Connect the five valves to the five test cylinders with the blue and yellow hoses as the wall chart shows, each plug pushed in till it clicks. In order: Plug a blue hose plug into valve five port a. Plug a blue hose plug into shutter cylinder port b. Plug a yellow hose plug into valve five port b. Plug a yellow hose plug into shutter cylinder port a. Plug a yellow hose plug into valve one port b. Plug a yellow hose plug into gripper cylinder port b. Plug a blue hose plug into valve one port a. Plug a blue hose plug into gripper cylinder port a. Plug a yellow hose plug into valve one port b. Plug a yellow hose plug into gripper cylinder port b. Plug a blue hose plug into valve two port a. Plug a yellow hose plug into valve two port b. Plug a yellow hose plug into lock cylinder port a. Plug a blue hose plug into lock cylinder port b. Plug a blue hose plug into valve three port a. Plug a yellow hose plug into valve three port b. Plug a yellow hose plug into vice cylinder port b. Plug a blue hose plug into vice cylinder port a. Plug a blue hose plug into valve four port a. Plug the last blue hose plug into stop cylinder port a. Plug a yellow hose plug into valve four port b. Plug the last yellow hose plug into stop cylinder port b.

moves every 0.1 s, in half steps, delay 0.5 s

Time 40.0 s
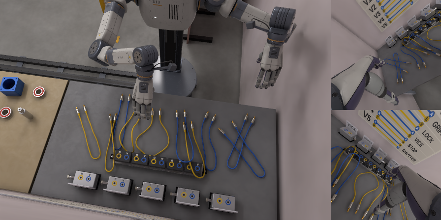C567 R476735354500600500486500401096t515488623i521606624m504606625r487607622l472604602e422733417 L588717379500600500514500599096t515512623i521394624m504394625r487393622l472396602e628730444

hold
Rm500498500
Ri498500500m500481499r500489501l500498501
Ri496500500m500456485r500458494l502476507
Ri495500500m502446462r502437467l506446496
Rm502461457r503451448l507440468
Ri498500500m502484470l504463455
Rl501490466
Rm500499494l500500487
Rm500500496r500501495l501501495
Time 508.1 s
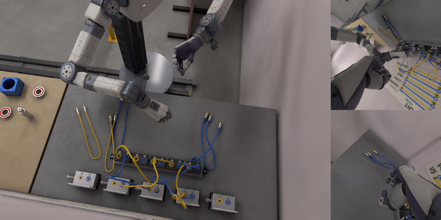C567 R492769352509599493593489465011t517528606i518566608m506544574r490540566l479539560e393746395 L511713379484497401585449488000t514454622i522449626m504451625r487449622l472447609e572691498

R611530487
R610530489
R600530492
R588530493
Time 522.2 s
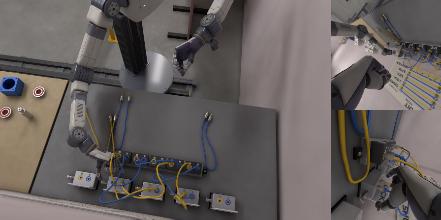C567 R432776289517544412598500519055t517500624i515596625m507544574r490541565l478540558e393757403 L512714379483497401585450487000t514454622i522449626m504451625r487449622l472447609e572691498

R490466603524508497500
R506472602528508496500t500507500i500494499
R528476600530510494500t501511496i500487490
R546476595532510494500t500513489i500487487
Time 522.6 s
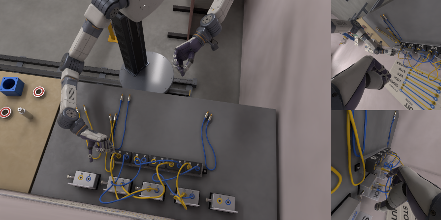C567 R424769306517545412598499519058t516497624i515596625m506544574r490540566l479539559e378760419 L512714379483497401585450487000t514454622i522449626m504451625r487449622l472447609e572691498

R567480580534512494500t500512484i501489485
R584482563534512496500t500510487i501490491
R599484540536512494500t501512493i501490496
R608486525538512494500t501510497i501494499
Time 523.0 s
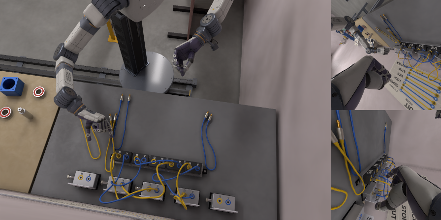C567 R422761330513559420599494512052t515501624i515592625m506544575r490540566l479539560e368760434 L512714379483497401585450487000t514454622i522449626m504451625r487449622l472447609e572691498

R613490513538512494500t502509499i501495500e516444403
R613492509538512494500i501495500e522434400
R611494507538512492500t499497500i500496499m500500499l500500499e528426402
R605494508536512492500t499499500i500498500l500501500
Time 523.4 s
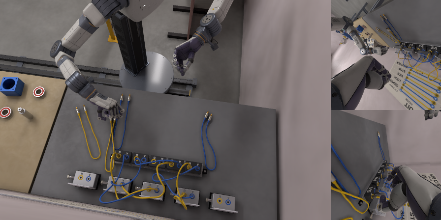C567 R436758346509575435599489502027t516517608i516574608m506544575r490540566l479539560e365758436 L512714380484497401585450488000t514454622i522449626m504451625r487449622l472447609e572691498

R585498507528510494500t500501500i500499500
R560498504520506495500t501504500
R550500503518506495500t501504498i501494498m500500499r500501499l500500499
R546500501516506495500t500501500i500499500m500500501r500501500l500499500e522450465
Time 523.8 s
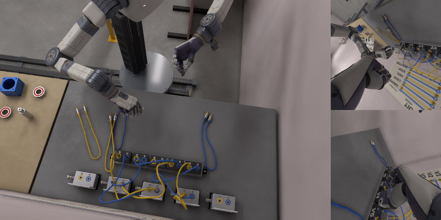C567 R459756350508589456599486490013t518527607i518567608m506544575r490540566l479539560e368747417 L512714379484497401585450488000t514454622i522449626m504451625r487449622l472447609e572691498

R546500499516506495500i500501500e538488468
R554502501518506495500r500500501e559552474
R564504502520506497500i500501501e577580475
R570506504522508497500
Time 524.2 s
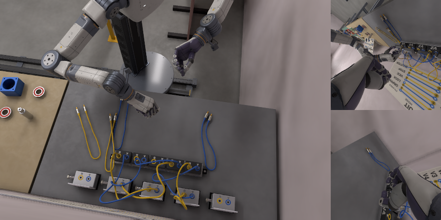C567 R475756352508596472597486481012t517528607i517566607m507544574r490540566l478540560e374731402 L512714379484497401585450488000t514454622i522449626m504451625r487449622l472447609e572691498

R582508505526508496500
R601512506530510494500
R609520507530510494500
R609528505530510494500
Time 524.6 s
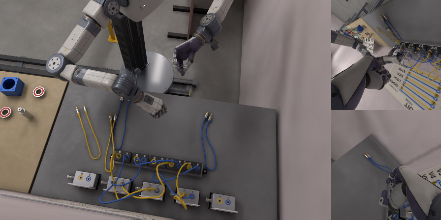C567 R486757353510598484596486475011t517528607i518565607m507544575r490540566l478539560e381729395 L512714379484497401585450488000t514454622i522449626m504451625r487449622l472447609e572691498

R604538504528510496500
R600546502526510496500
R590556502522510495500
R582568503520508495500
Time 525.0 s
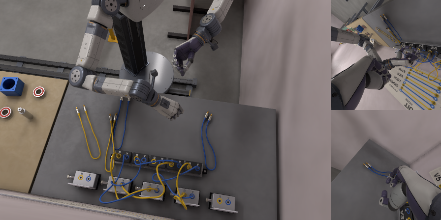C567 R504759354513599503594489467011t517528607i518565608m507544575r490540566l478539560e402742390 L512714379484497401585450488000t514454622i522449626m504451625r487449622l472447609e572691498

R566574504514506497500
R552570505
R534562506
R523554509
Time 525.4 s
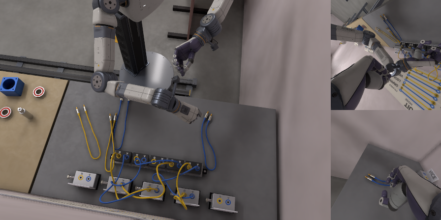C567 R525767356516596522591494459011t517528607i518565608m507544575r490540566l478539560e424749388 L512714379484497401585450488000t514454622i522449626m504451625r487449622l472447609e572691498

R512542507
R508530507
R504516504
R500506502
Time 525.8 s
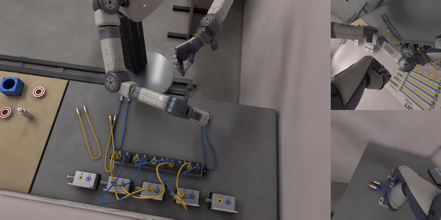C567 R539781357518594529589497455011t517528607i518565608m507544575r490540566l478539560e437754392 L512714379484497401585450488000t514454622i522449626m504451625r487449622l472447609e572691498

hold
hold
R492496500501500510500t500496500i499505500
R486492501503500520500t498487503i497516504
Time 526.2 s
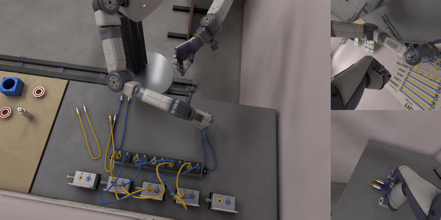C567 R541789359518594529589496455011t517528607i518565608m507544575r490540566l478539560e440757394 L512714379484497401585450488000t514454622i522449626m504451625r487449622l472447609e572691498

R482490501504500526500t498483512i498523516
R480494503506502528500t498481516i498517515
R480504505503500522500i500507507
R484516503503500512500i500501501
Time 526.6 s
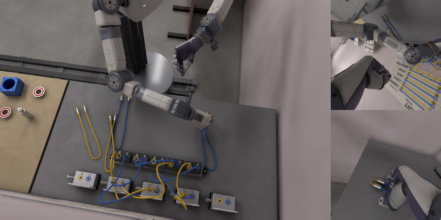C567 R541789359518594529589497455011t517528607i518565608m507544575r490540566l478539560e440757395 L512714379484497401585450487000t514454622i522449626m504451625r487449622l472447609e572691498

R490520503500500506500
R498518500500500502500
R510510495
R518504493
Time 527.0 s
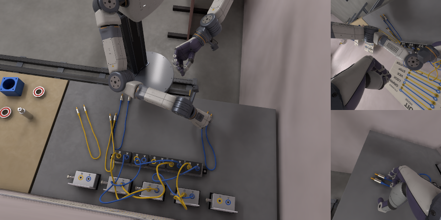C567 R536788359501595532588514455044t515507621i515589624m507544575r490540566l478539560e442753392 L512714379484497401585450488000t514454622i522449626m504451625r487449622l472447609e572691498

R523502489
R527502486
R525502486
R519500491500500498500t500502498i500498496
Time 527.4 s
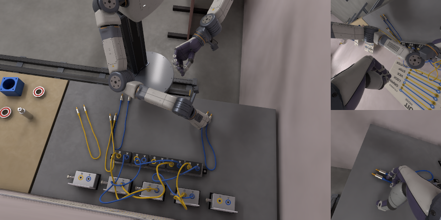C567 R535791360498595532588517455047t515504624i515589624m507544575r490540566l478539560e442753392 L512714379484497401585450487000t514454622i522449626m504451625r487449622l472447609e572691498

R510490495497500488500t501508492i501489484
R500482502493500476500t501511484
R493486508492502470500t501510486i501491490
R491496517492500472500t500509491i501491497
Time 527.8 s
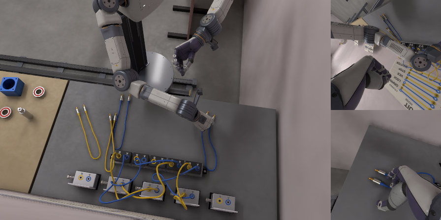C567 R540791357498595532588517455047t515504624i515588624m507544575r490540566l478539560e448752392 L512714379484497401585450488000t514454622i522449626m504451625r487449622l472447609e572691498

R495500512t501509497i501494499
R498502506498500494500t501510499i501495500
R502500500t501503500i500499500
Rt500499499i501496499m500500499r500500499l501501499
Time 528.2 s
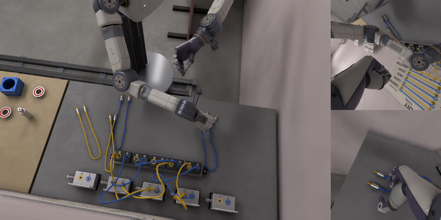C567 R542789357508595529589506455030t516515612i516577609m507544575r490540566l478539560e447753393 L512714379484497401585450487000t514454622i522449626m504451625r487449622l472447609e572691498

Rt500498500i500497500m499500500r499500500l501500500
Rt500502500r499500500
Rt501504500r500500501
R502502502t500503499i500496499m500500499r500500499l500500499
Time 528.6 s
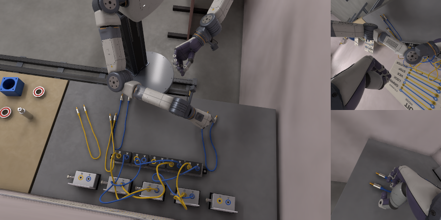C567 R541789359517595526589496455015t517526607i517569608m507544575r490540566l478539560e440757395 L512714379484497401585450487000t514454622i522449626m504451625r487449622l472447609e572691498

R506512508498500502500t500502500i500498500m501500500r501500500l500501500
R513524513496502502500t500502499i501497499
R515532515496502502500t501508497i502492496m500500497r500500498l500501498
R513534515496502502500t500501500i500498500m499500500r499500500l500499500
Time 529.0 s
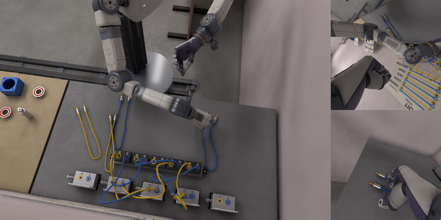C567 R541789359518595526589496454014t517526606i517566608m506544574r490540566l479539560e440758395 L512714379484497401585450487000t514454622i522449626m504451625r487449622l472447609e572691498

R509532511496502502500t500504499i500497499m500500499r500500499l500500499
R506524508t500498502i499505502m500500502r500500501l500500501
R502512502r500500501
Rt500497502
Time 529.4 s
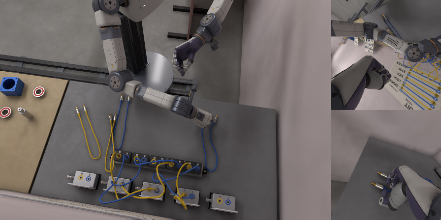C567 R543792360517595525589496454009t517529606i518563607m507543574r491540566l479540560e440758396 L512714379484497401585450488000t514454622i522449626m504451625r487449622l472447609e572691498

Rt500503502i500496501
Rt500503501
hold
R500506500t500499500i501498499
